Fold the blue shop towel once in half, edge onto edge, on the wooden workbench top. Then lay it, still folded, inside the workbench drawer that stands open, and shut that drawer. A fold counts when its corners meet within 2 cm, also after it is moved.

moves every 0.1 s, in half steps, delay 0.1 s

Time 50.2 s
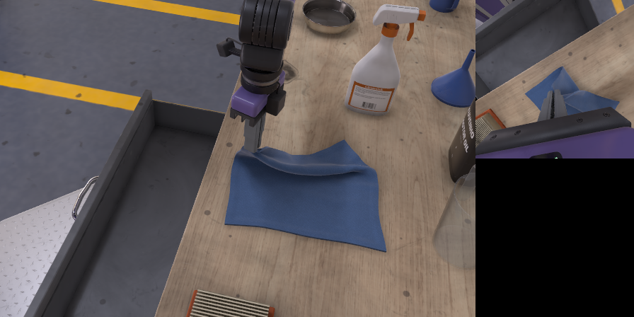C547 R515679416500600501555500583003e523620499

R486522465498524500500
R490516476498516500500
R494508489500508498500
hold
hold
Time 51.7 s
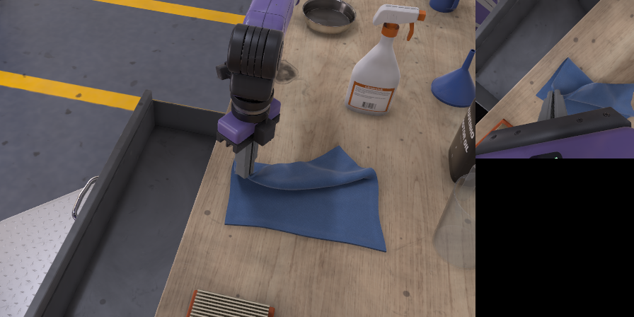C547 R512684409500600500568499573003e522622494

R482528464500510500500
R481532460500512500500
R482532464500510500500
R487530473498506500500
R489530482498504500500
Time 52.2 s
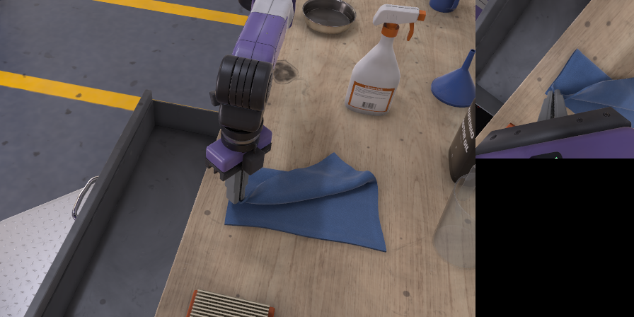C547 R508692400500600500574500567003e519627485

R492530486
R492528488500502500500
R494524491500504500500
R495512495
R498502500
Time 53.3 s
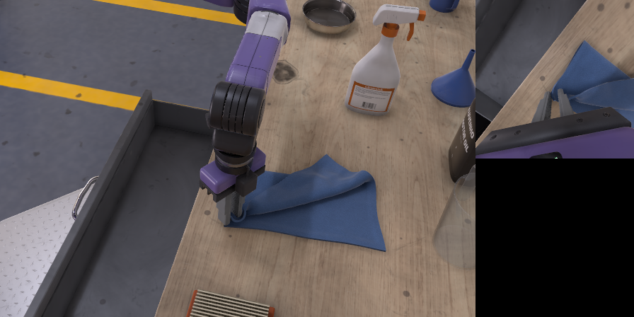C547 R506700396500600500576500565034e518632481

R500494500
R500478500
R500456502
R501440504
R508436510500498500500
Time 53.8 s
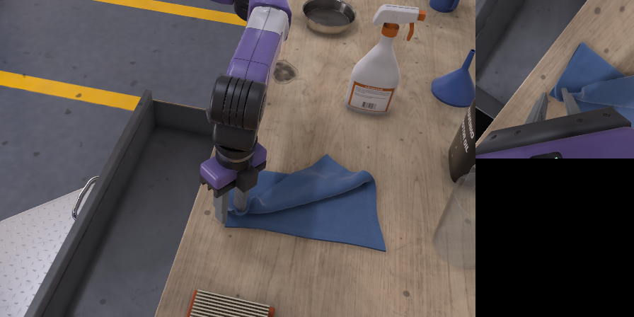C547 R506696396500600500576500565034e518629481

R528448525500488500500
R549466544500476500500
R565480557500470500500
R572490562500468500500
R576496565500468500500e515504560
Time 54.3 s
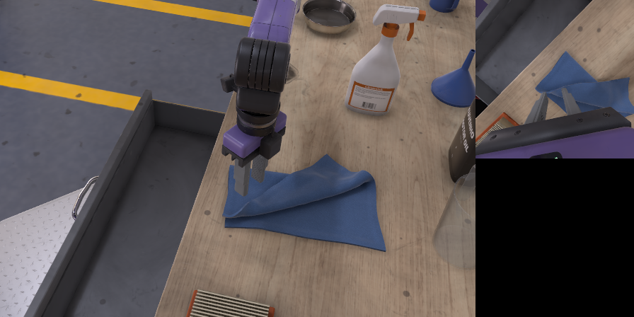C547 R517685405500600500565500576034e521623490

R578496565500468500500e513506561
R577496567500468500500e511502561
R577496567500466500500e508500554
R576498565502466500500
R574494564502468498500
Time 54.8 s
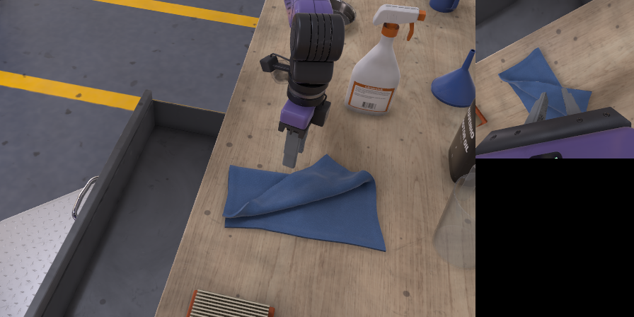C547 R540684424499600500536501593034e525624509

R568492559500472498500
R561496554500474500500
R547496541500480500500
R531496528500486498500
R516498515500492498500
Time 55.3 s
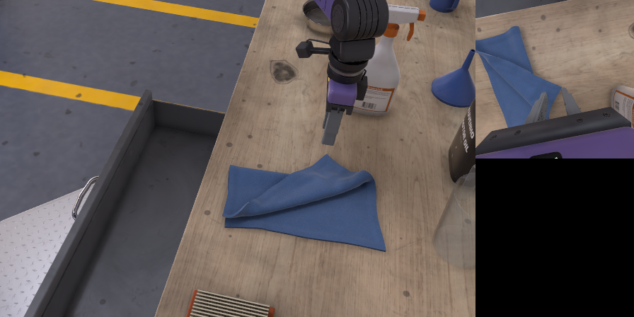C547 R557683438499600500513500599034e525623517

hold
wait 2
R498496500
hold
R498496498
hold
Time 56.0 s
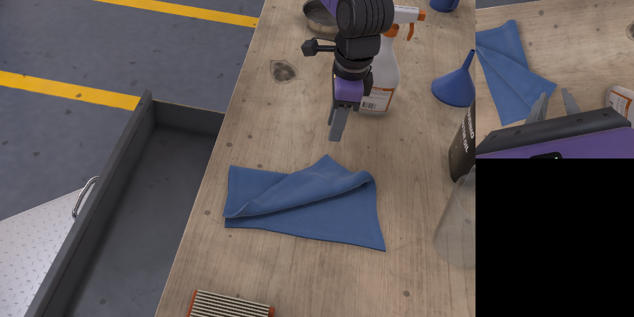C547 R558684439500600500510500599034e525622517

hold
hold
R498520500500496500500
R498544500500494500500
R498558500500492500500
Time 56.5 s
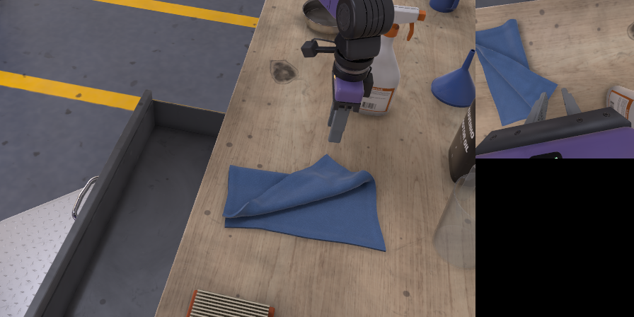C547 R558687439500600500509500600034e525625517

R498558500500492500500
R498550500500494500500
R498536500
R498530502
R498526502
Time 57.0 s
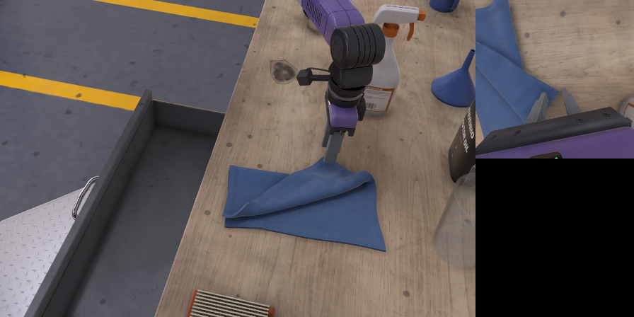C547 R558700438500600500504500600034e525631517

R500514502
hold
hold
hold
R498502500500500500466
hold
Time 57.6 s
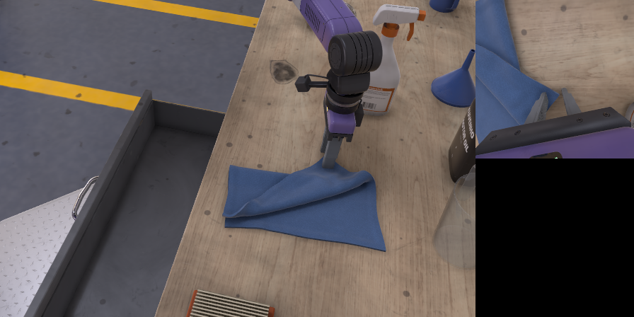C547 R558703438500600500504500600034e525633517

hold
R500502502
hold
hold
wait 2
R496480499500498498500
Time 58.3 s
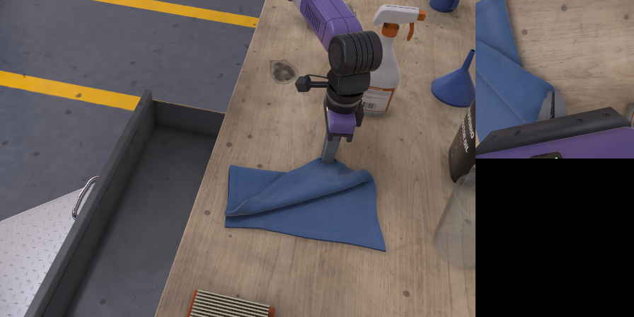C547 R558703438500600499504501600004e525633517

R495458495500496498500
R495434485496492497500e501476496
R496418475492486497500
R499418463489480494500
R503424450487474494500
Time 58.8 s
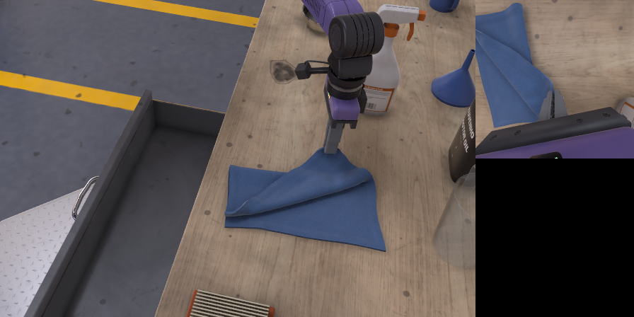C547 R557688434503600496496505600004e525625516

R510436435485470491500
R516446426483470491500
R521462418483470491500
R524474415483470491500
R524490413483470491500
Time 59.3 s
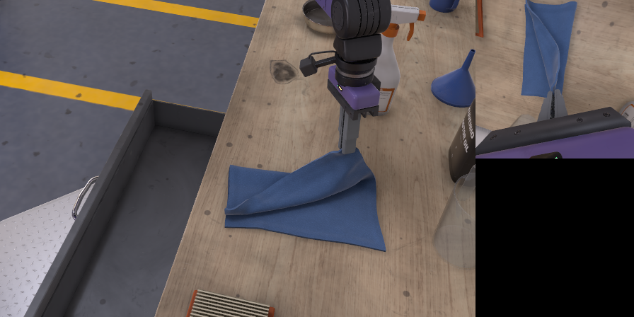C547 R562675414513598484470519593003e524620503

R527506418484470489500
R526520423486472489500
R523526431485474491500
R518526446489480494500
R513520464491488494500
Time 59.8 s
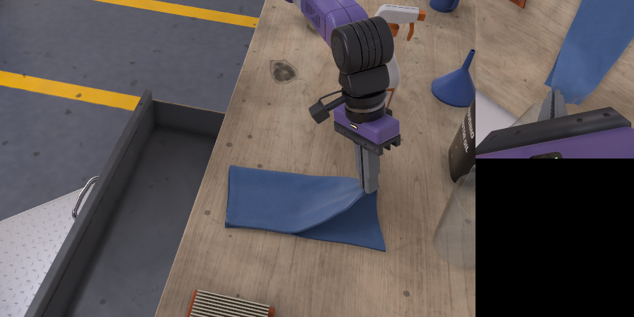C547 R568679393525594476449533579003e520623488

R508512481495494495500
hold
hold
hold
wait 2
R499498504
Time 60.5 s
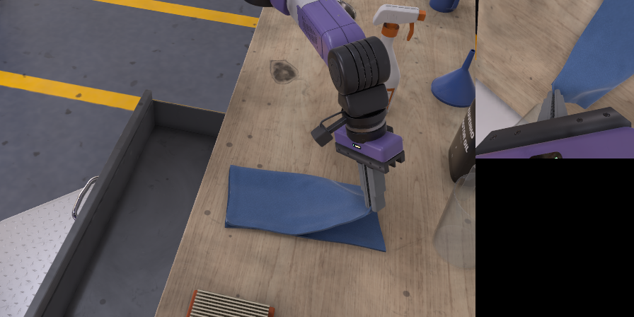C547 R570681390528593475447537576003e520624486

hold
hold
hold
R503512494
R508528487
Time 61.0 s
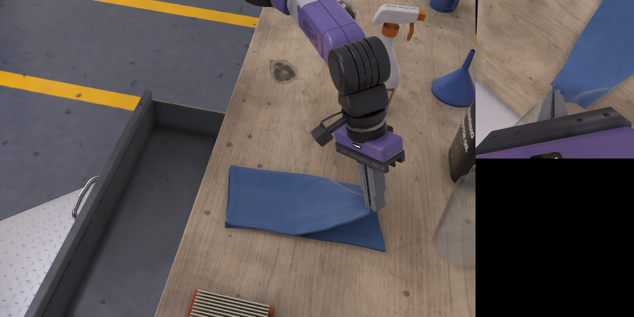C547 R570682390528593475447537576003e520624487

R511540482
R512544480
R511542484
R508534489
R505530493
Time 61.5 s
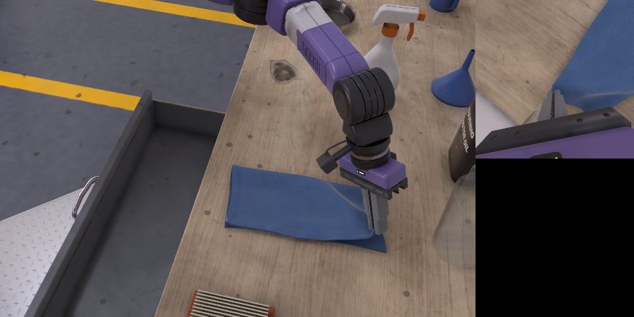C547 R574694385528593475447537576003e517631479

R505524493
R503512496
hold
hold
hold
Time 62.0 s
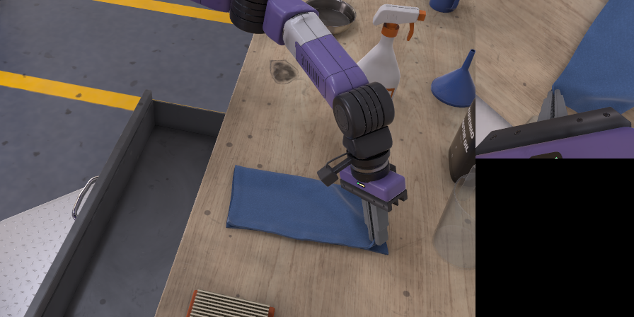C547 R575698384528593475447537576003e516633477

R498496500500500500518
hold
hold
hold
R502494498
R508488491
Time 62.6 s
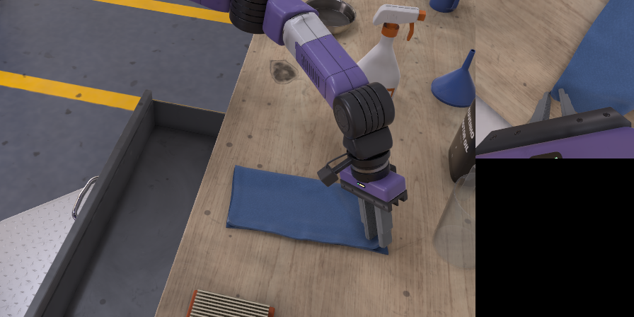C547 R575698384528593475447537576021e516633476

R511488484
R516494479
R514506480
R508518487
R503508496
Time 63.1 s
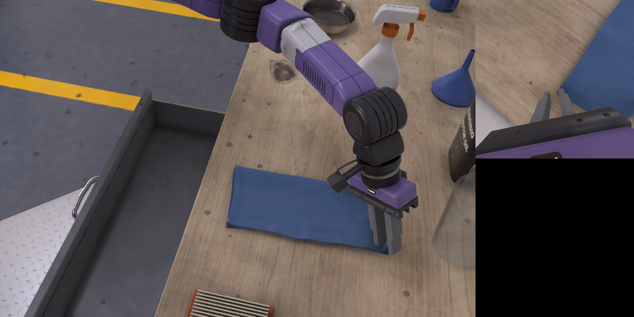C547 R578698379528593475447536576021e511632467

R496478499
R489448504
R482434507
R467438512501492504500
R444456526502480511500
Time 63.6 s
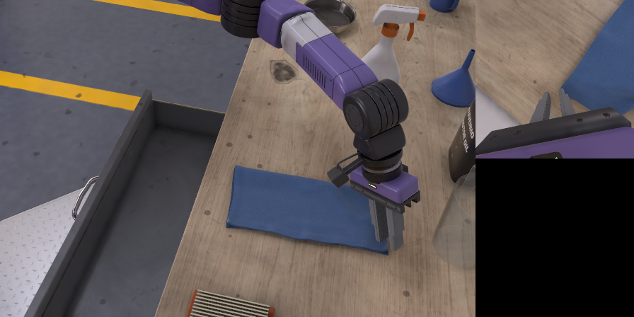C547 R577691379528593475447537576021e512629469

R424472539504472513500e527490552
R412486547505468515500
R406494548505466517500
R404498549507466518500
R402496549507466520500
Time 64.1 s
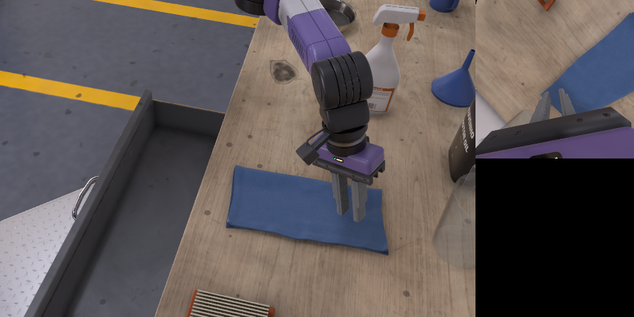C547 R555685390522597486423526559021e519625484

R402496549507464520500
R404496549507464520500
R402496547507466518500
R406496546507468518500
R415496541505470517500
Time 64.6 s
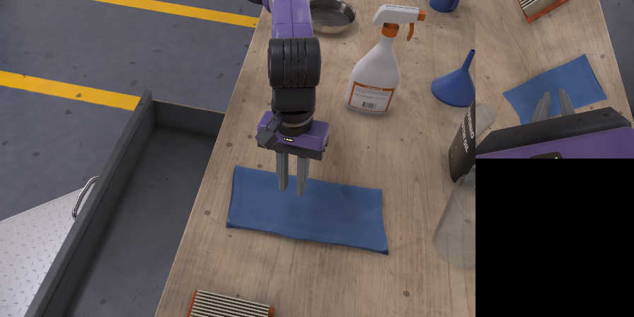C547 R531684402511599495407512535021e521625490

R429498534505474515500
R445498524504480511500
R465496516503488507500
hold
hold
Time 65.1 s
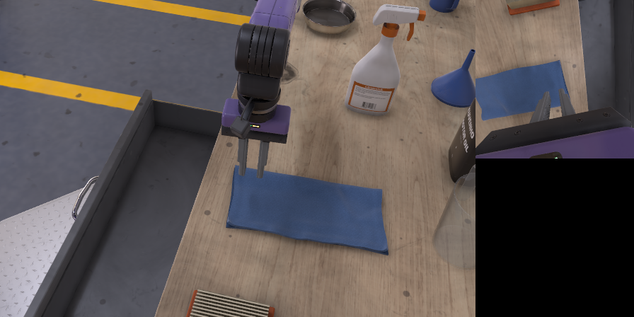C547 R515683410501600500401501514021e522627494

hold
hold
hold
R496500499
hold
hold
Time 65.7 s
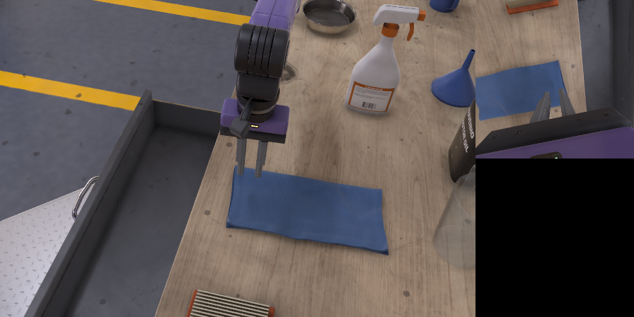C547 R514684410500600500401500514021e522627494

hold
R500518500500502500518
R502542498500504500500e500530502
R503556496500504500500e498542500
R503556496500504500500
R502546498
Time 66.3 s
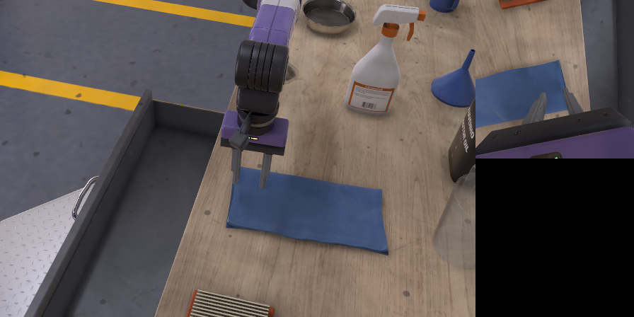C547 R515693409500600500401500517039e522634494

R500534500
R500528502
R500524502
R498514500
hold
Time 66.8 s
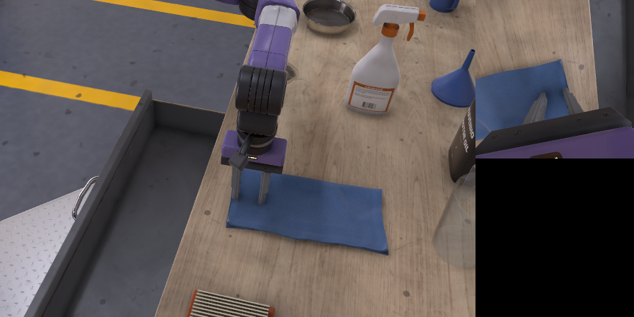C547 R515702409500600500402500518039e521638494

hold
R498504500500500500490
R498504500500500500490
R498504500500500500490
R500504502500500500490
R500504502500500500490
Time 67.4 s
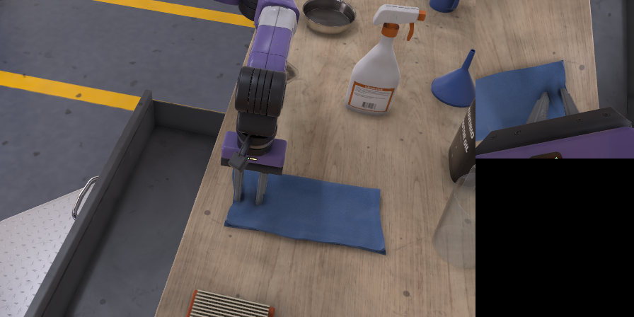C547 R515702409500600500402500518021e521638494

R498504502500500500490
R498504502500500500490
R498504502500500500494
R498504502500500500494
R498504502500500500495
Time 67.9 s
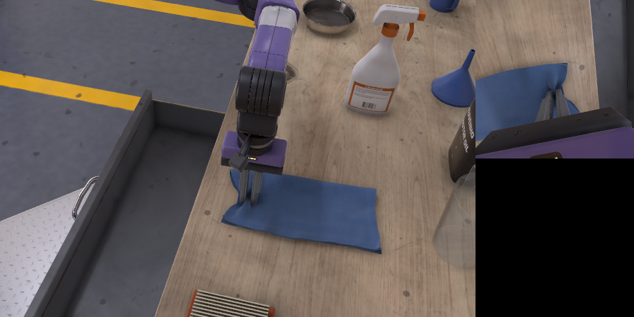C547 R516702409500600500402500518009e521638494

R498504502500500500495
hold
hold
R500480500
R502456500
R504428499
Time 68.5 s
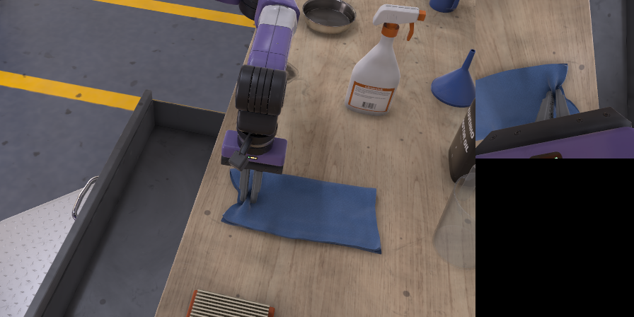C547 R516701409500600500402500518008e522637494

R506408499
R506400499
R506400501500502500500e497420493
R506396499500510500500e494418497
R508390499500520500500e489416492
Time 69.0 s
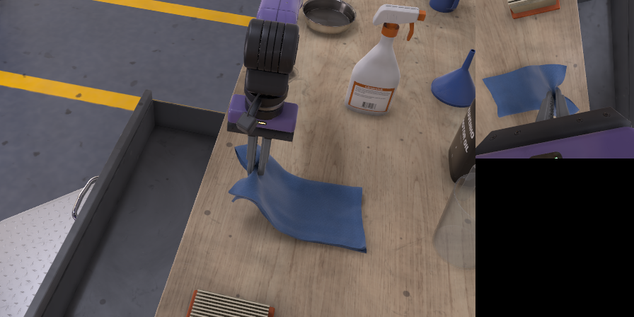C547 R518675409500600500402500519008e521618493

R508390499500526500500e485412493
R508390499500530500500
R508388499500532500500
R506388499500532500500
R495394495500534498500
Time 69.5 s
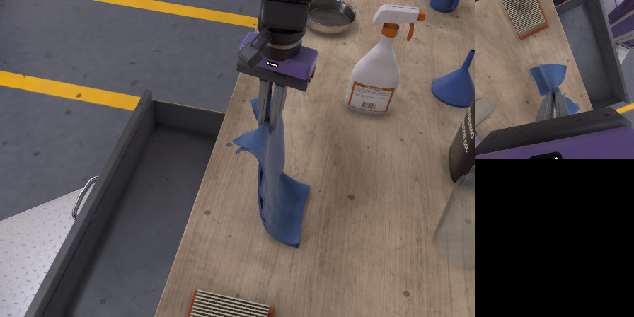C547 R521645408500600500410500544008e516598490

R481404490500536498500
R468430486500536498500
R456456484500536500500
R446476482502538500500
R437486480500538500500
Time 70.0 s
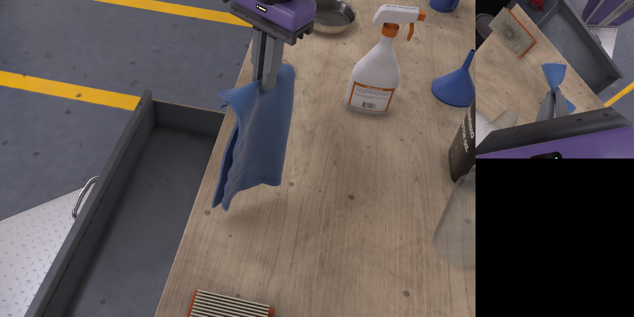C547 R515627405500600500428500569008e512591484

R429496477500538500500
R423502476500538500500
R421504475500538500500
R421502475500538502500
R421502475500538502500
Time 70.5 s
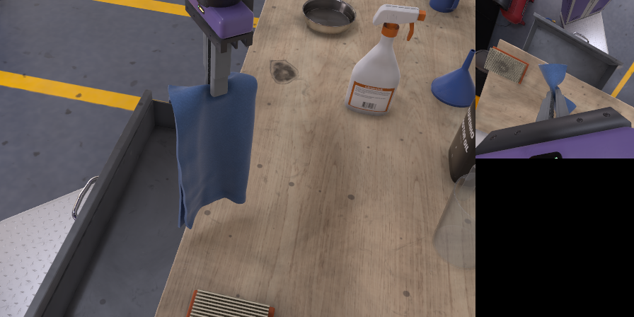C547 R494626398501600500460500592007e507590474

R423502476500536500500
R423502476500536500500e477510457
R423504476500538500500e476514455
R427508476500538500500e476520453
R431512479500538500500
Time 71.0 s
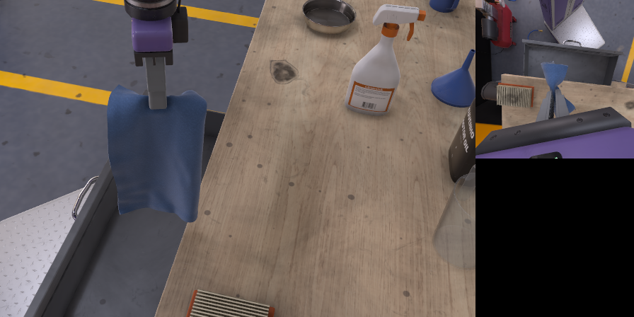C547 R473628391500600500495500600007e500593463

R440520483500538502500e481508470
R450530485500534502500e487506481
R457554488498520500500e494502491
R463578489e503518494
R479590494e511538494
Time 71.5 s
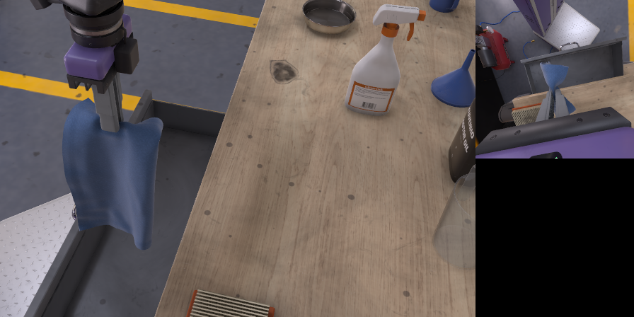C547 R460636386500600500521500598007e497595458

R490594498
R498592502
R500584502
R500566502
R498546502
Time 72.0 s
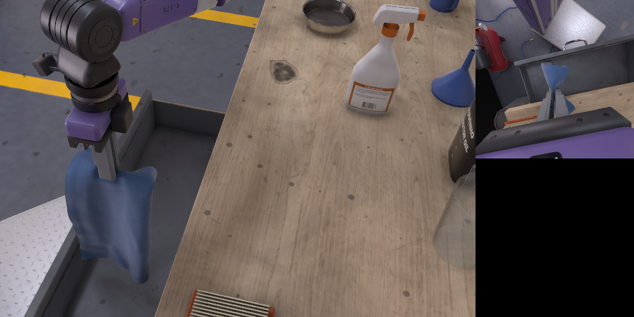C547 R457664386500600500521500598007e502608457

R498524502500502500500
hold
hold
hold
hold
